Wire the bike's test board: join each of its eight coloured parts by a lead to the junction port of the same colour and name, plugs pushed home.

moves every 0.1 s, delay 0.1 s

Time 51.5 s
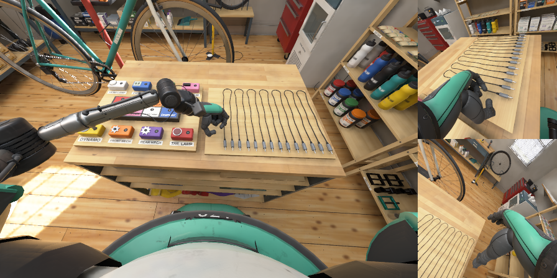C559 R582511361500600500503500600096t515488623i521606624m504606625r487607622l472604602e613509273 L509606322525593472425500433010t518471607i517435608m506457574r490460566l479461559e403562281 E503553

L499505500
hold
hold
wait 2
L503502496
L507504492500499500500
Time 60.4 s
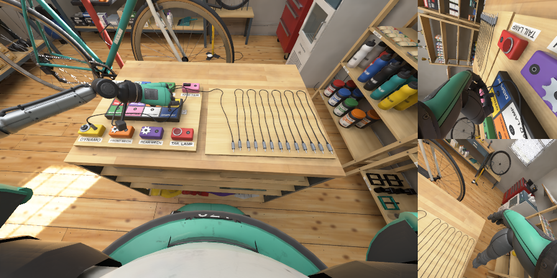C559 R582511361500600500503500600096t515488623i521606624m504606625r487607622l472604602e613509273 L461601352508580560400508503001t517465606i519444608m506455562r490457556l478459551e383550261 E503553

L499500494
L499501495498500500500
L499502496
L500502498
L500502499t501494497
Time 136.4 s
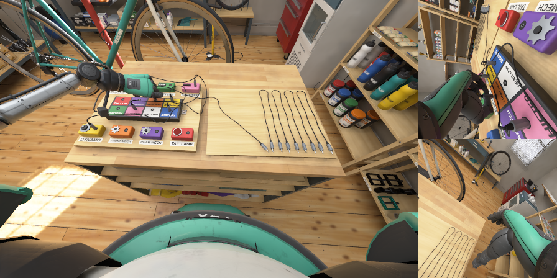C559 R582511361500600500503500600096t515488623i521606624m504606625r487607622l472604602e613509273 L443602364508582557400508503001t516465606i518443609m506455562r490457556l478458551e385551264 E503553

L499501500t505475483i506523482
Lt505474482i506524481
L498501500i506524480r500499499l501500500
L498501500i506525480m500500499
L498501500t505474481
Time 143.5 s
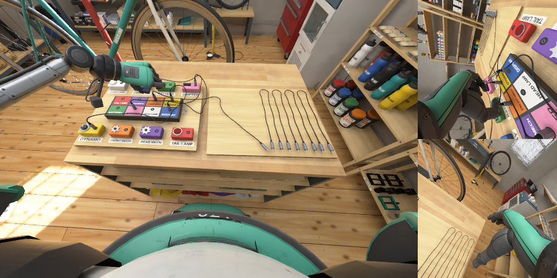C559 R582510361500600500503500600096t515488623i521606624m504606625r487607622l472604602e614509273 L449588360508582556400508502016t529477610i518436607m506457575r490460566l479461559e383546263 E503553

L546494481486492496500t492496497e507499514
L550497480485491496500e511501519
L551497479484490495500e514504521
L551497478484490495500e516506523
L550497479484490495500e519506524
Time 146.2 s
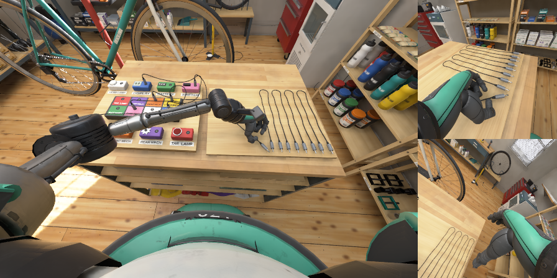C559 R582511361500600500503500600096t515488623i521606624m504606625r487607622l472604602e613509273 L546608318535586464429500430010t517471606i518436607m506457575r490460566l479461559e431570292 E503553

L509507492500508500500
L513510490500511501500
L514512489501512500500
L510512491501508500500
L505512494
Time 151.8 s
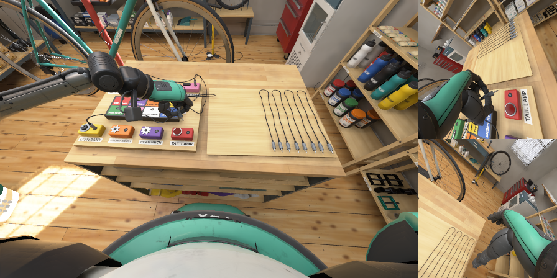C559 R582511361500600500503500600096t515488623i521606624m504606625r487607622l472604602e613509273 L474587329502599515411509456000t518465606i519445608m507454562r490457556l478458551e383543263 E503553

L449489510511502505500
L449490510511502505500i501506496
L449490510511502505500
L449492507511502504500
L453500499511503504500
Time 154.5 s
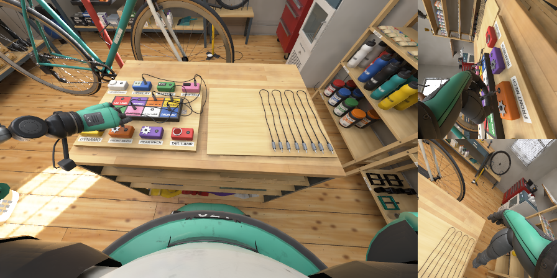C559 R582511361500600500503500600096t515488623i521606624m504606625r487607622l472604602e613509273 L421601329486577562405507469001t519465607i519444608m507454562r490457556l478458551e375525226 E503553

L501502500
L501500496
L501498494499500499500
L502498494497500499500
L503499494497500499500t501494497i501507496
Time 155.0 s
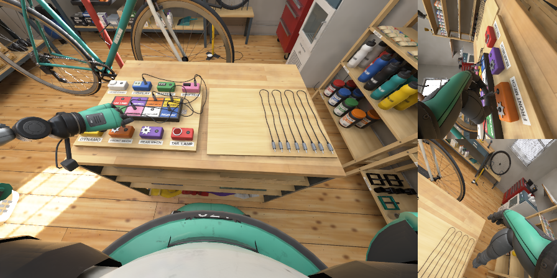C559 R582511361500600500503500600096t515488623i521606624m504606625r487607622l472604602e613509273 L422602329486578562405508469001t518465606i519444608m507454562r490457556l478458551e375525226 E503553

L504499494497500499500t501495498i501506497
L504499494497500499500t501494497i501507496
L503500495t500494497i501506497
L502502496499500500500
L501503497499500499500
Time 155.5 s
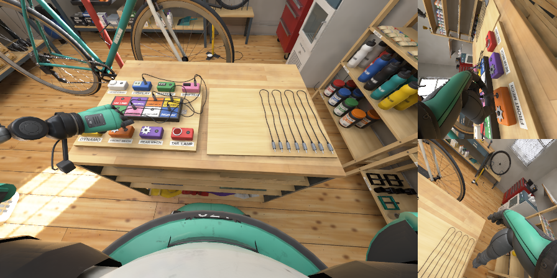C559 R582511361500600500503500600096t515488623i521606624m504606625r487607622l472604602e613509273 L424601326487581558405508469002t518466607i518444608m507454562r490457556l478458551e375523225 E503553

L501502499
L500501500499500500500t501493497i501507496
Lt502492496i502508495
Lt502491496i502509495
Lt502490495i502510494
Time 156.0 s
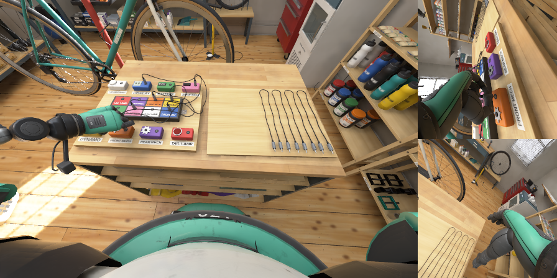C559 R582511361500600500503500600096t515488623i521606624m504606625r487607622l472604602e613509273 L424602325488582557405508469002t517466606i518444609m507454562r490457556l478458551e375523225 E503553

Lt502489494i502511493
Lt502490495i502510494
Lt501491496
Li500509495
Lt501488494i500511493m500501501r500500501l500500501
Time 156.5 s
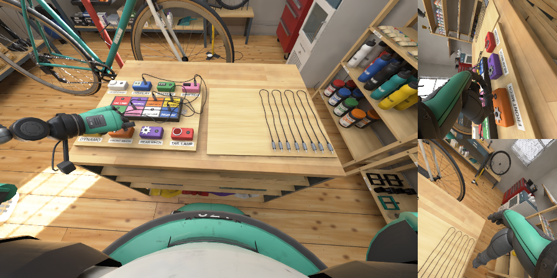C559 R582511361500600500503500600096t515488623i521606624m504606625r487607622l472604602e613509273 L424602325488582557405508469002t517466607i521444609m507454562r490457556l478458551e375523225 E503553

Lt502482489i502517488
L499500499t502485492i502514491
Lt502486493i501513492r500500499l501500500
L498500499
L498500499t502486492i502514491
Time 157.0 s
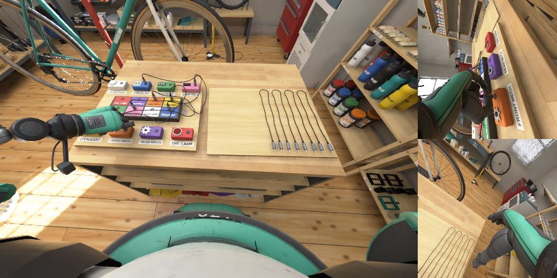C559 R582511361500600500503500600096t515488623i521606624m504606625r487607622l472604602e613509273 L424602325488582557405508469001t517465607i519444609m507455563r490457557l478458551e375523225 E503553

L498500499
L498501499
L498502499t502484491i503516490
L498503498t503481488i504518487
L498504498t503479486i505521485
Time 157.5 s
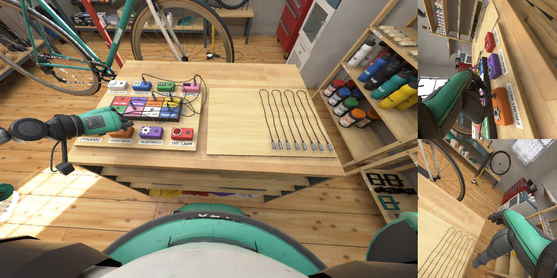C559 R582511361500600500503500600096t515488623i521606624m504606625r487607622l472604602e613509273 L423602324488581557405508469001t517465607i519444609m507455563r490457556l478458551e375524225 E503553

L498505498t503476484i505523482
L498505498t504475482i506525479
Lt505474481i507526478
hold
Lm500500499
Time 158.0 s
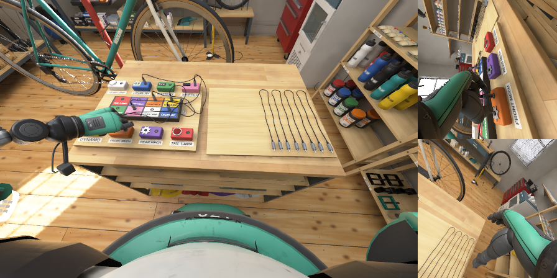C559 R582511361500600500503500600096t515488623i521606624m504606625r487607622l472604602e613509273 L423603324488581557405508469000t517464607i518443610m507455563r490457556l478458551e375524225 E503553

hold
hold
L498505499
L498507499
L498507498
L498508498
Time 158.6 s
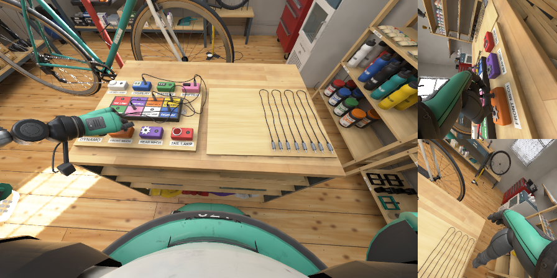C559 R582511361500600500503500600096t515488623i521606624m504606625r487607622l472604602e613509273 L423603325488581557405508469000t517464606i518443610m507455562r490457556l478458551e375524225 E503553

L498509497
L498509497
L498509497
L498509498
hold
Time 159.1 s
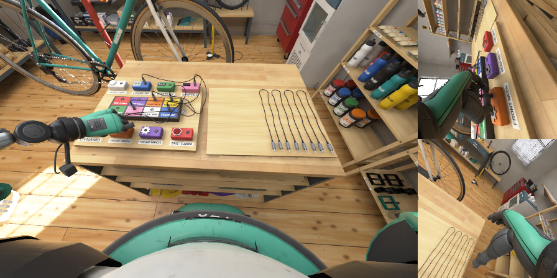C559 R582511361500600500503500600096t515488623i521606624m504606625r487607622l472604602e613509273 L423605325488581557405508469000t516464606i518442610m507455562r490457556l478458551e375525225 E503553

hold
hold
L499509497
L499510497
L499512497
L499512496
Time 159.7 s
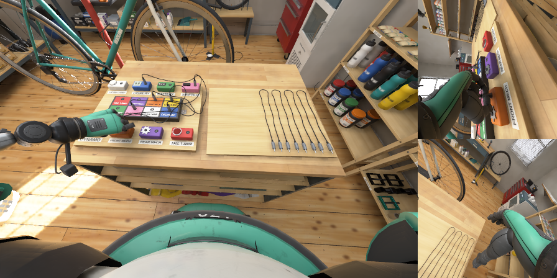C559 R582511361500600500503500600096t515488623i521606624m504606625r487607622l472604602e613509273 L423605325488581558405508469000t516463606i518442610m507455562r490457556l478458551e375525226 E503553

hold
L500511496
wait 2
L500509498t505478485i506525480m500500502r500500501
L500507499t504489494i503514489r500502503l501502502
L500505500t503502500i501499496m500501507r500501505l500501504
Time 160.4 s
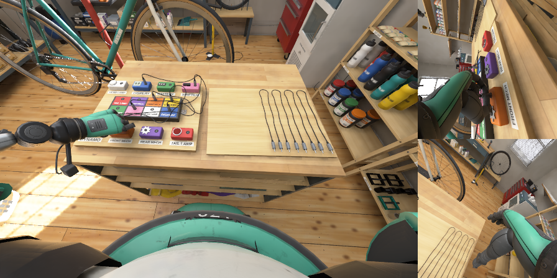C559 R582511361500600500503500600096t515488623i521606624m504606625r487607622l472604602e613509273 L423605325488581557405508469000t515463605i518442610m507455562r490457556l478458551e375525226 E503553

L501503501t502508503i499494498m500501511r500502505l500502505
L501500501t502509503i498493499m499501512r500501505
L500497502t500507501m499500509l500500502
L499491501t500502499i499498500m499500507r500500505l500500502
L500484501m500499506r500500505
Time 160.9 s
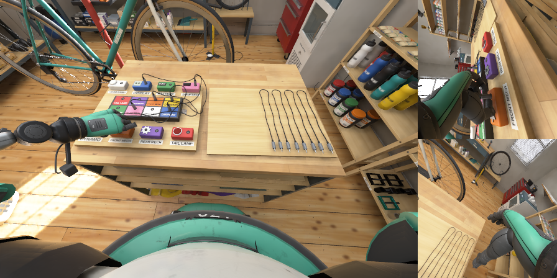C559 R582510361500600500503500600096t515488623i521606624m504606625r487607622l472604602e613509273 L423605324488582556405508469010t517471608i518435608m506457572r490459563l478461557e375524226 E503553

L501484500r500500503l501500502
L501488499m500499501
Lm500500499r500500499
L500498500m500500498l500500501
Lm500500498
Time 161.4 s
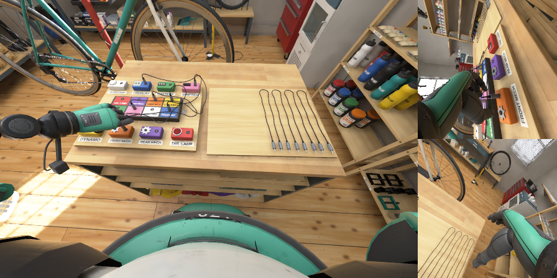C559 R582510361500600500503500600096t515488623i521606624m504606625r487607622l472604602e613509273 L423598324488582556405507469011t517471606i517435608m506456577r490460567l479460559e376522223 E503553

Lm500500498
hold
hold
L500494499
L501487499
L504477499
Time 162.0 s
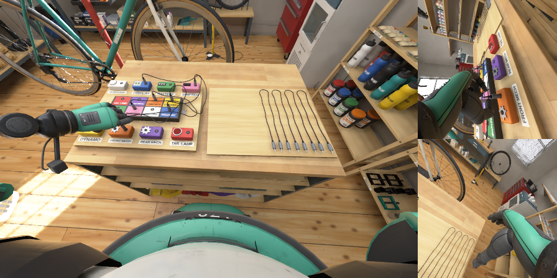C559 R582510361500600500503500600096t515488623i521606624m504606625r487607622l472604602e613509273 L423597324488582556405508469011t517471606i517435608m506456575r490460566l479461560e376522222 E503553

L509472499499499499500
L522476505496498498500
L536484511493498497500
L547492512491498496500
L553496509490496495500
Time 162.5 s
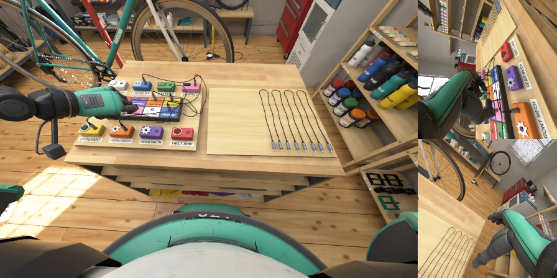C559 R582510361500600500503500600096t515488623i521606624m504606625r487607622l472604602e613509273 L435586327489586550406508466011t517471606i517435608m506457575r490460566l479461560e376520226 E503553

L555497505490495495500
L555497502490495495500
L556498498489496495500e511531549
L555498495489496495500e516528548
L555497492490496495500e521526546
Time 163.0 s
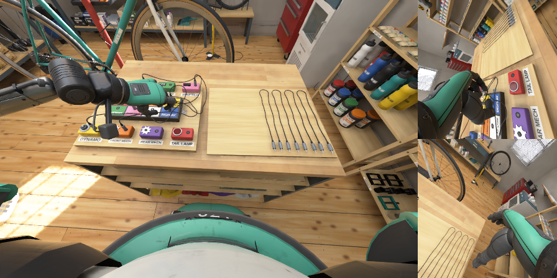C559 R582510361500600500503500600096t515488623i521606624m504606625r487607622l472604602e613509273 L466585328495595531410509457011t517471606i517435608m506457575r490460566l479461560e377537251 E503553

L555498490490496495500
L554498490489496495500
L554499489489496494500
L555499491490496494500
L555498493490496495500e542515537
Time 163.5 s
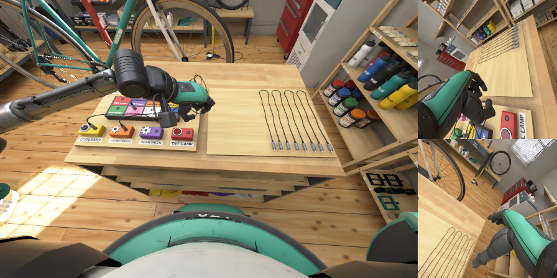C559 R582511361500600500503500600096t515488623i521606624m504606625r487607622l472604602e613509273 L496585322503599511415508448011t517471606i517435608m506457575r490460566l479461560e392551275 E503553

L554498496490496495500e544511533
L554501498490496495500e545511528
L552508499490496495500
L550516500489496495500
L549521501489496494500
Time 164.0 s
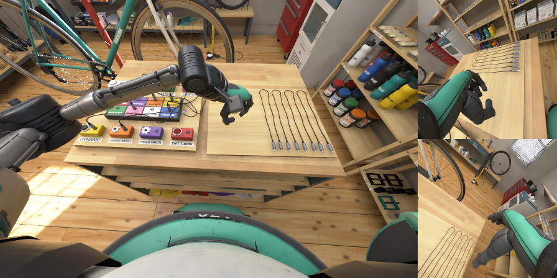C559 R582511361500600500503500600096t515488623i521606624m504606625r487607622l472604602e613509273 L525586321512599492420505441011t517471606i517435608m506457575r490460566l479461560e416558293 E503553

L548526501490496494500
L546528501491496494500
L543529500491496495500
L534529500493497496500
L523526501495498496500
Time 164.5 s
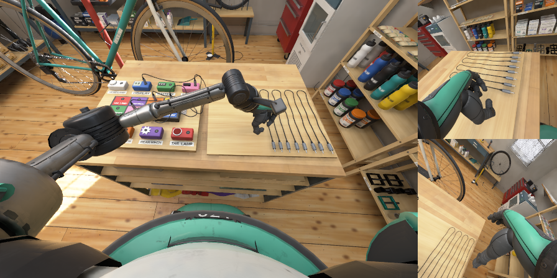C559 R582511361500600500503500600096t515488623i521606624m504606625r487607622l472604602e613509273 L551600321522594474424500435011t517471606i517435608m506457575r490460566l479461560e438567295 E503553

L511520501
L503513500500499499500e501502498
L499506500
hold
L499501500
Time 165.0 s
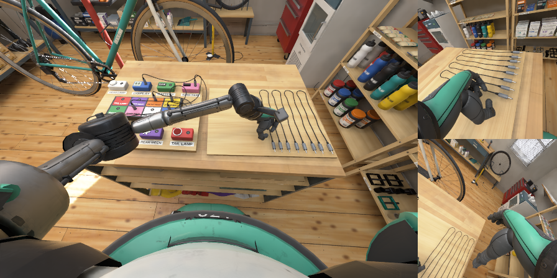C559 R582511361500600500503500600096t515488623i521606624m504606625r487607622l472604602e613509273 L555608321525593472425500433011t517471606i517435608m506457575r490460566l479461560e444571294 E503553

hold
hold
hold
L503502496
L507504491
L510507487
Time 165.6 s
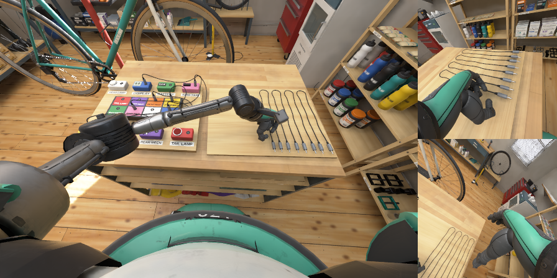C559 R582511361500600500503500600096t515488623i521606624m504606625r487607622l472604602e613509273 L556609320525593472425500433011t517471606i517435608m506457575r490460566l479461560e444571293 E503553

L512508485
L510509487
L507510491
L503510495
L501508497500500499500
